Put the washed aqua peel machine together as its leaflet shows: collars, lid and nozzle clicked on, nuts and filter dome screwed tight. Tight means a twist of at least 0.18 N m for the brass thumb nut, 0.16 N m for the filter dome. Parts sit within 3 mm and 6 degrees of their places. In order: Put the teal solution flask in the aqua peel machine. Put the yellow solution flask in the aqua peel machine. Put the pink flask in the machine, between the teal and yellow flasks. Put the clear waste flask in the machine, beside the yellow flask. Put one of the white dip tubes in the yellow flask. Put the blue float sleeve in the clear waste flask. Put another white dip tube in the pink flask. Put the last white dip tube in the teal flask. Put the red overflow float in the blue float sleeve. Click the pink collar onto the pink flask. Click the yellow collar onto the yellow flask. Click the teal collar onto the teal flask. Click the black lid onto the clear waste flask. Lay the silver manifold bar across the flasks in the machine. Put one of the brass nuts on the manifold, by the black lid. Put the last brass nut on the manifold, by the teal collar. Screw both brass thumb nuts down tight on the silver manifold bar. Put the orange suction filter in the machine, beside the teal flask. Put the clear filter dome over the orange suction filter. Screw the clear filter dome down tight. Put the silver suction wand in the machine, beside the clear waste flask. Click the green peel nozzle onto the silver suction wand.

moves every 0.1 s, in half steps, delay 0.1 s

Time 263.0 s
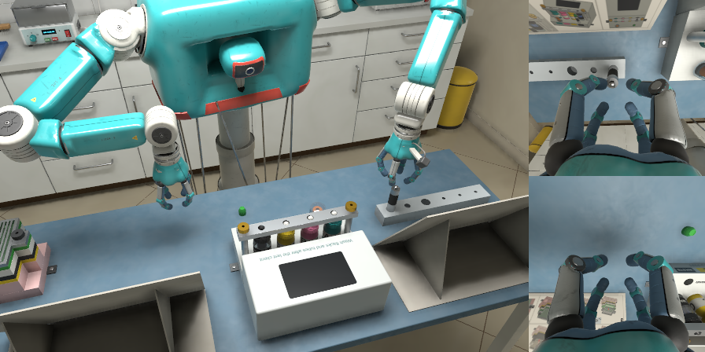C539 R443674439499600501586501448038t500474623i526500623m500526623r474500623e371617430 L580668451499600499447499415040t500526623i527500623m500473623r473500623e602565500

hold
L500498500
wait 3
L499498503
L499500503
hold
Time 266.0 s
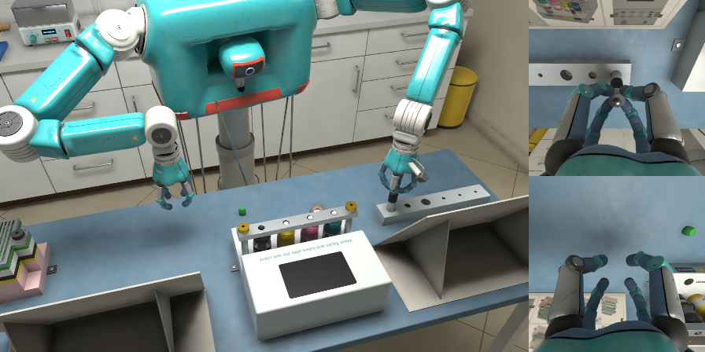C539 R443674439499600501586501448038t500474623i526500623m500526623r474500623e371617430 L580678452500600500449500414015t500514621i514500621m500486620r486500620e602572497

L498438501
L491434500
L480434497e494462510
L461442491e482460496
L441454486
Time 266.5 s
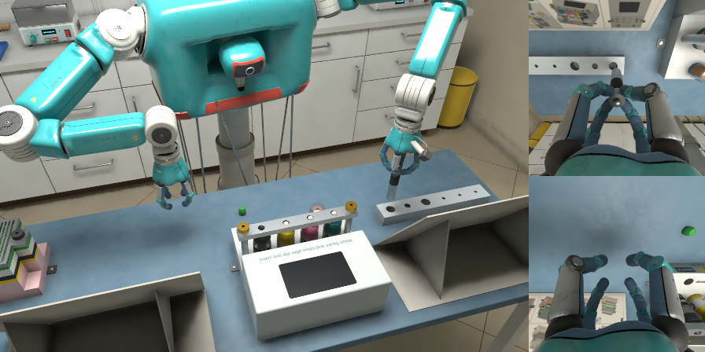C539 R443674439499600501586501448038t500474623i526500623m500526623r474500623e371617430 L577661451500600500449500414015t500514621i514500621m500486620r486500620e602562502

L420466481
L405472477
L398474477
L397476475
L398478477
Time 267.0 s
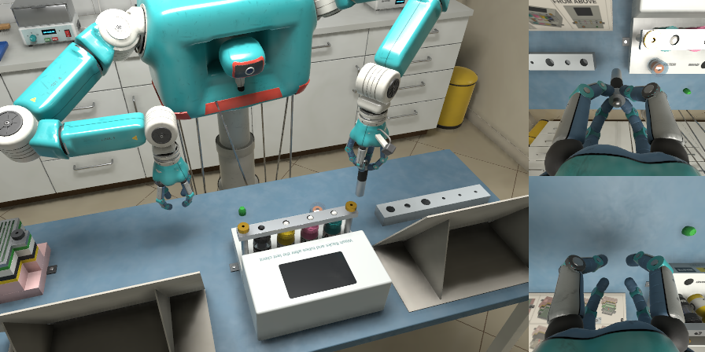C539 R443674439499600501586501448038t500474623i526500623m500526623r474500623e371617430 L553653445500600500449500414015t500514621i514500621m500486620r486500620e591556492

L398480477e432492452
L397488475e426496453
L395494476
L395504476
L399514476
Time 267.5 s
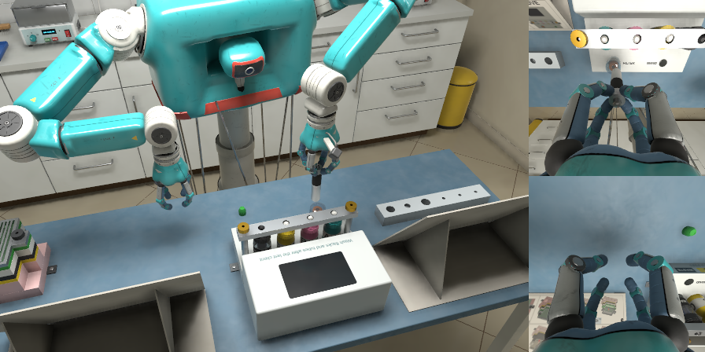C539 R443674439499600501586501448038t500474623i526500623m500526623r474500623e371617430 L525650437501600501449501414015t500514621i514500621m500486620r486500620e572556479

L402526476
L403532478
L410538479
L423540482
L447538489
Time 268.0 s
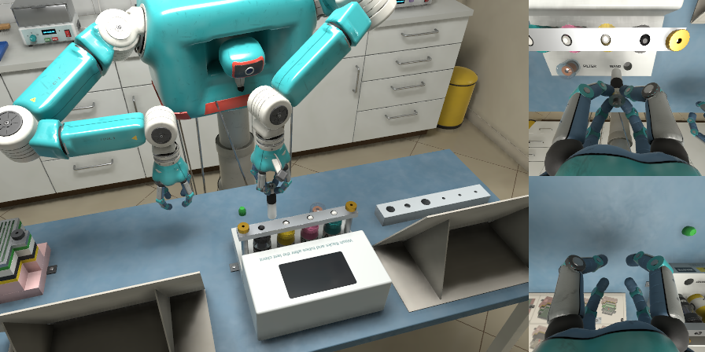C539 R443674439499600501586501448038t500474623i526500623m500526623r474500623e371617430 L499659431501600501449501414015t500514621i514500621m500486620r486500620e550566468

L473532496
L491518500
L498504501
hold
hold
L503504501498500501500
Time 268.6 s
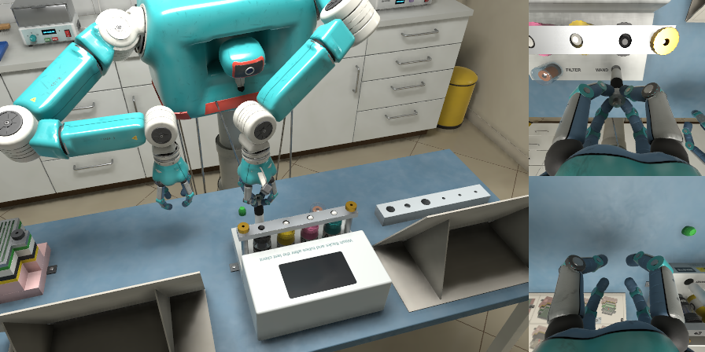C539 R443674439499600501586501448038t500474623i526500623m500526623r474500623e371617430 L493665429500600501449501414015t500514621i514500621m500486620r486500620e542573466

L504514503497500504500
L502516504
L501516502
L501524502
L499532503
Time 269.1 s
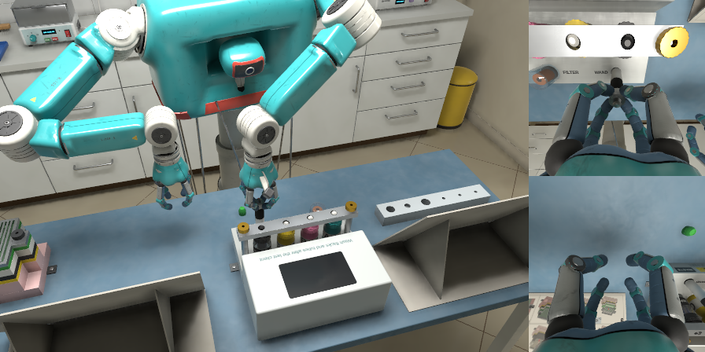C539 R443674439499600501586501448038t500474623i526500623m500526623r474500623e371617430 L494669430499600500449499414015t500514621i514500621m500486620r486500620e543576466

L500532500
L500528500
L499516503
hold
hold
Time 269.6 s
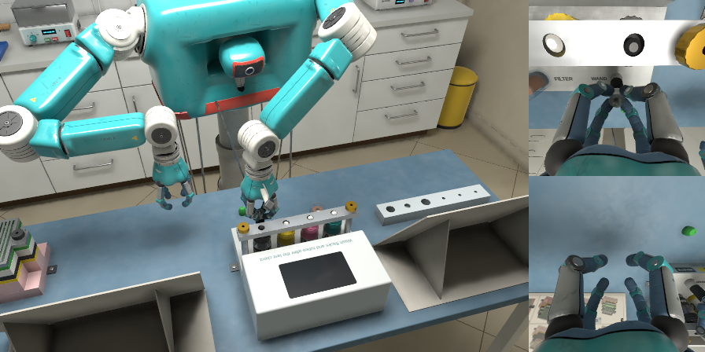C539 R443674439499600501586501448038t500474623i526500623m500526623r474500623e371617430 L494677430499600500449499414015t500514621i514500621m500486620r486500620e542582465

hold
Lt500486492i479500487m500521487r521500487
Lt500501500i499500500m500501500r501500500
Lt500501500i501500500m500499500r499500500
Lt500502500i502500500m500498500r498500500
Lt500502500i502500500m500498500r498500500
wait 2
Lt500501500i502500500m500498500r498500500
Lt500503501i504500501m500496501r496500501
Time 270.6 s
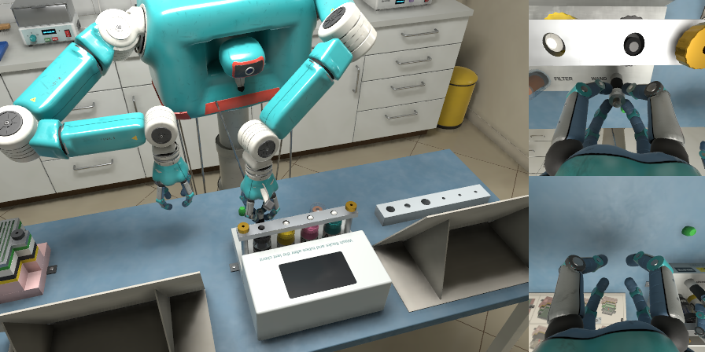C539 R443674439499600501586501448038t500474623i526500623m500526623r474500623e371617430 L494677430499600500449499414024t500519621i519500622m500482621r481500621e542581465

Lt500504501i504500501m500495501r496500501
L500488500t500504501i504500501m500496501r496500501
L500472500t500503501i503500501m500497501r497500501
L502454504t500510501i510500501m500490501r490500501e504464503
L505438506t500511501i512500501m500488501r488500501
R507500505 L515440512t500509500i510500500
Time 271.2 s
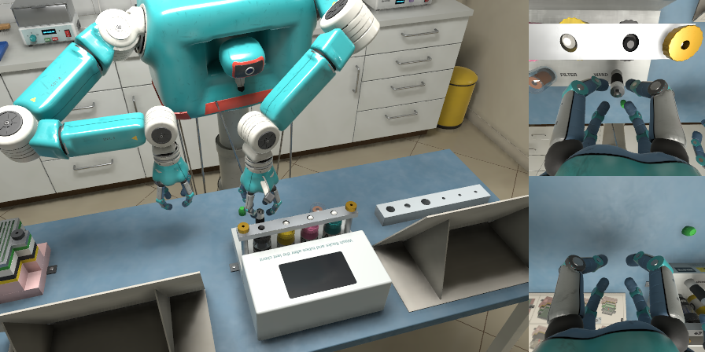C539 R443674439499600501586501448038t500474623i526500623m500526623r474500623e371617430 L494670430499600499449499414041t500528623i527500623m500473623r473500623e542577466

R519506510 L530454523
R536514517 L551474532
R555522528 L570494543
R569528534 L580504551502500499500
R577532539 L587508554
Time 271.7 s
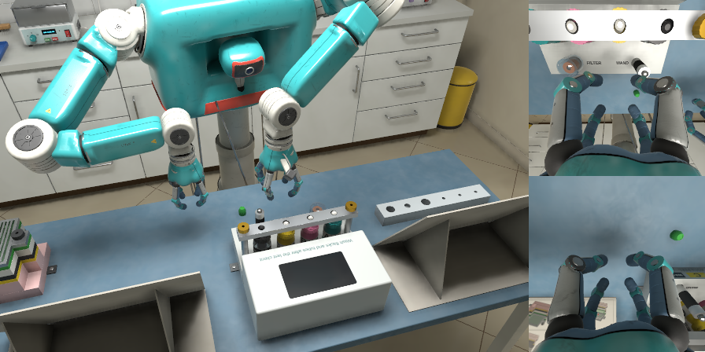C539 R452678443499600501586501449038t500474623i526500623m500526623r474500623e380624428 L508663438499600499449499414055t500534623i534500623m500466623r466500624e554565469

R580532542 L588508556
R582532541 L589508558e559474530
R578534538 L590508557
R571536537 L589508555
R556534530 L588510556502500499500
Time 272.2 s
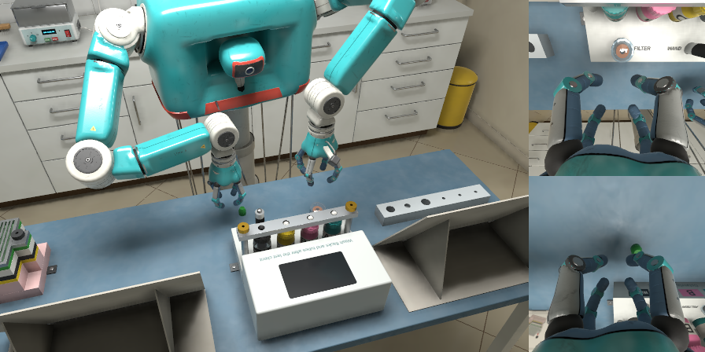C539 R474688454498600501586502449038t500474623i526500623m500526623r474500623e404637429 L532666453499600500449499414055t500534623i534500623m500466623r466500624e571558478

R533532516 L589510558e571500546
R514522509 L589508558e593520562
R503508505 L589508558e604538579
L588510556502500499500e594536586
L581512552e575536583
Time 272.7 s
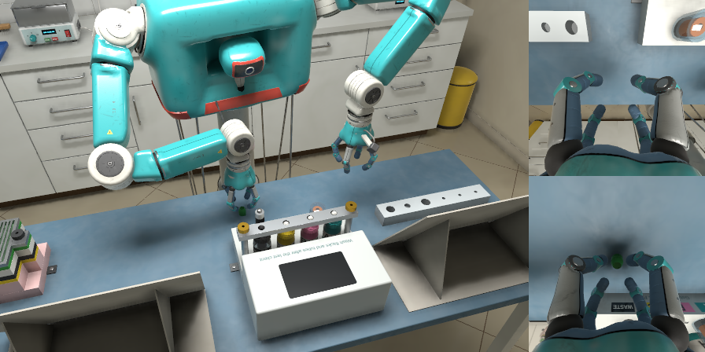C539 R481695457499600500586501449038t500474623i526500623m500526623r474500623e413642432 L557669469499600500449500414055t500534623i534500623m500466623r466500624e595561494

L561514540501500497500e555532566
L541518526e534534543
L521516514e518526522
Le505514506
hold
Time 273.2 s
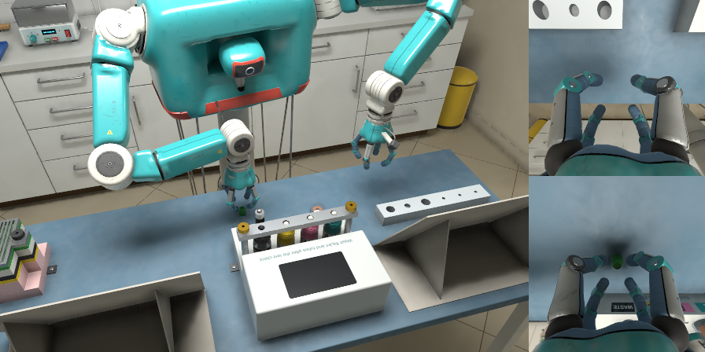C539 R481694457499600500586501449038t500474623i526500623m500526623r474500623e413642432 L569673476500600501449501414055t500534623i534500623m500466623r466500624e609569510

hold
hold
R500508500
R499520498
R500528500
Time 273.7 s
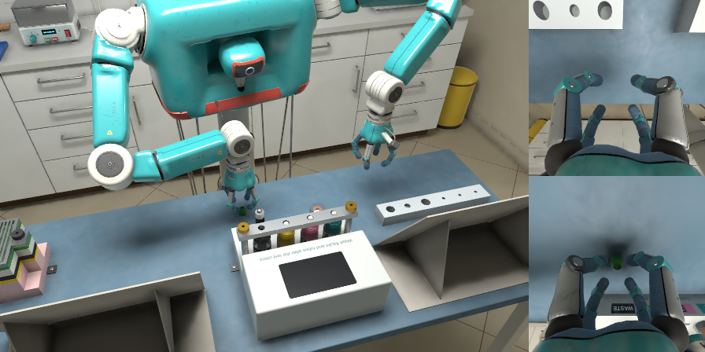C539 R481696457499600500586501449038t500474623i526500623m500526623r474500623e413642432 L569673476500600501449501414055t500534623i534500623m500466623r466500624e609569510

R500530500
R498524501
R498516501
R501508502
hold
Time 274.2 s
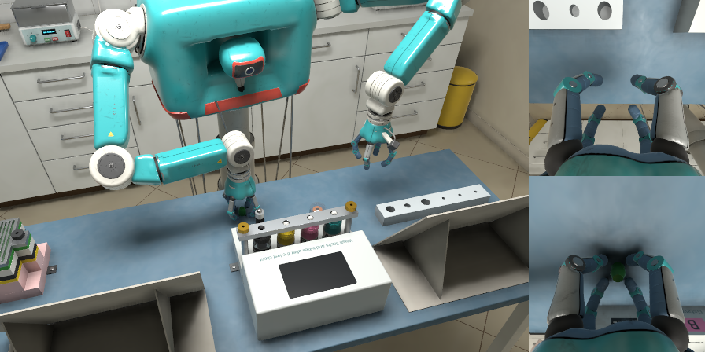C539 R481703457499600500586501449038t500474623i526500623m500526623r474500623e412644434 L569673476500600501449501414055t500534623i534500623m500466623r466500624e609569510

hold
Rt500504500i496500500m500496500r504500500
Rt500511500i489500500m500489500r511500500
Rt500509497i488500496m500488496r512500496
Rt500520489i472500484m500472484r528500484
Rt500528481i463500470m500462469r538500470
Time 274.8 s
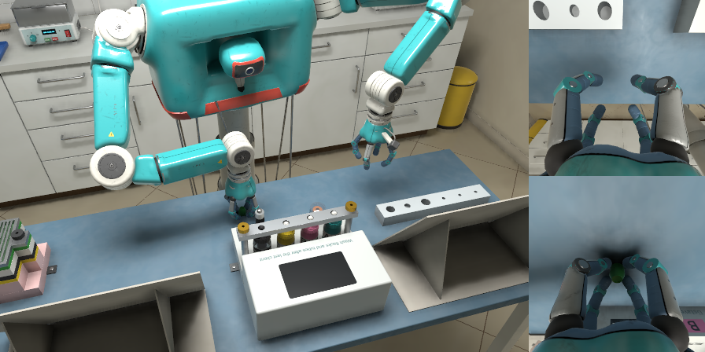C539 R481703457499600500586501449022t500482623i518500622m500518623r482500623e412645435 L569673476500600501449501414055t500534623i534500623m500466623r466500624e609569510

Rt500527481i465500470m500464470r536500470
R498494501m500466471r534500471
R498482501i466500471r534500471
R500468500
R501446502
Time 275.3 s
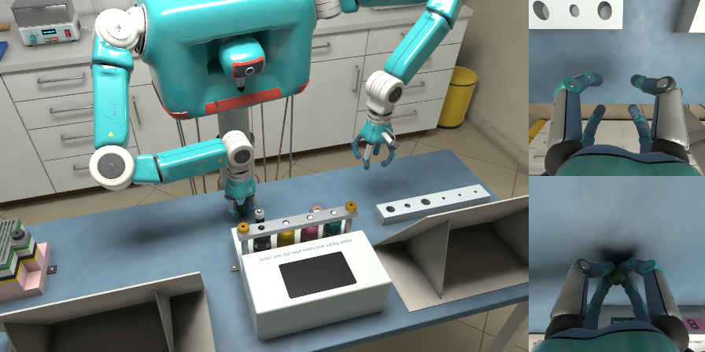C539 R481702457499600500586501449012t500487620i513500619m500513620r487500620e412644434 L569673476500600501449501414055t500534623i534500623m500466623r466500624e609569510

R501426497e509472478
R506416486e512464471
R512416476
R520422460e521446462
R526428446e523430457
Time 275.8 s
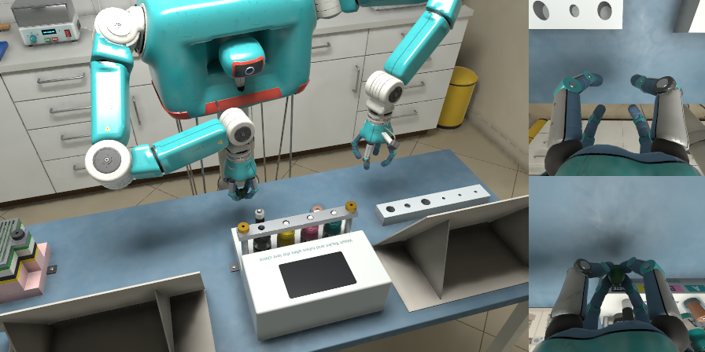C539 R482683454499600500586501449012t500487620i513500619m500513620r487500620e415637428 L569673476500600501449501414055t500534623i534500623m500466623r466500624e609569510

R528432441e520438465
R528438445
R524452451
R523468457
R521486458
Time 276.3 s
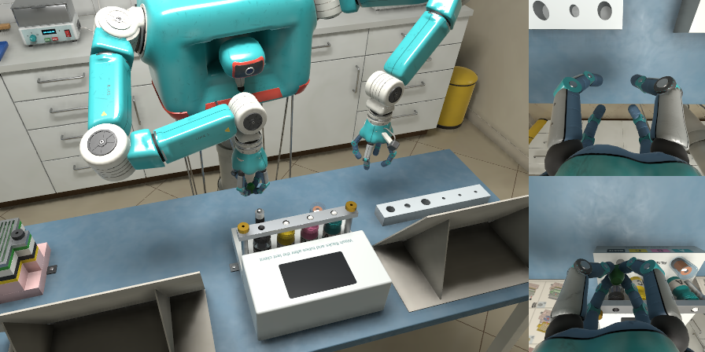C539 R490666439499600501586501449012t500487620i513500619m500513620r487500620e420622420 L569673476500600501449501414055t500534623i534500623m500466623r466500624e609569510

R520500460
R513514473
R506522486
R500514496
hold
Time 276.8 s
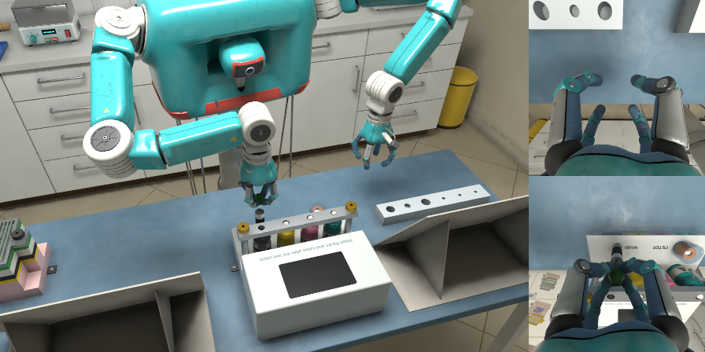C539 R494667430499600501586502449012t500487620i513500619m500513620r487500620e423620419 L569673476500600501449501414055t500534623i534500623m500466623r466500624e609569510

R499498503
hold
R501500502
R501508502497500499500
R502516504
R500516504
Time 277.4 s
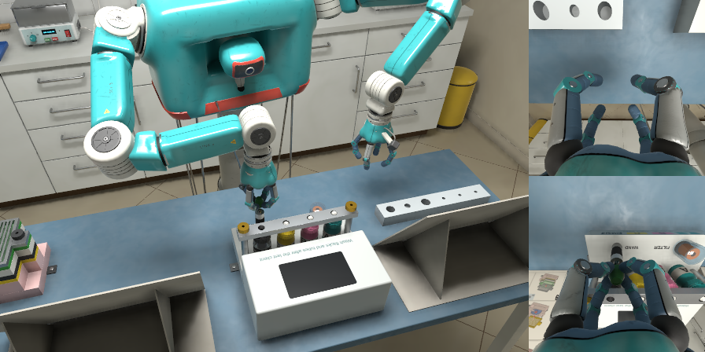C539 R494669429499600500586501449012t500487620i513500619m500513620r487500620e423621420 L569673476500600501449501414055t500534623i534500623m500466623r466500624e609569510

R499514503498500501500
R498512501
R498512501
R498514501
R499518503
